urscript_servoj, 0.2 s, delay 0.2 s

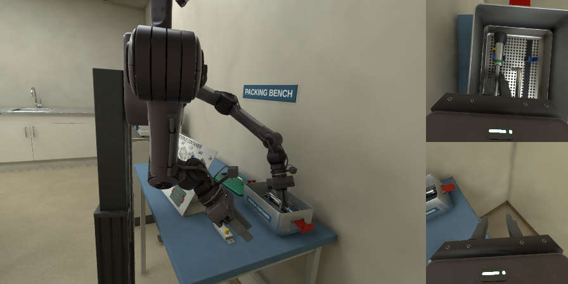R joints 34 88 -125 134 66 -40 -120, 288 -358 159, 70 -21 -68, -28 -96 0, 41. L joints 70 3 -111 46 -40 11 -122, 573 -46 52, 10 -38 -92, -99 -16 -4, 9. Torso joints 916. Base. Camera 84 -856 506, 19 96 -22, 98 -18 6
servoj([0.5991, 1.5343, -2.1735, 2.3319, 1.1494, -0.6907, -2.0913]) # right
rq_move(160) # right
servoj([1.2171, 0.0564, -1.9374, 0.8112, -0.6903, 0.1840, -2.1350]) # left
rq_move(234) # left
set_torso([0.916])
set_base([0.000, 0.000, 0.0000])

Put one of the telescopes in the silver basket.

servoj([0.5988, 1.5349, -2.1739, 2.3328, 1.1502, -0.6898, -2.0921]) # right
servoj([1.2153, 0.0596, -1.9373, 0.8150, -0.6815, 0.1781, -2.1371]) # left
rq_move(209) # left
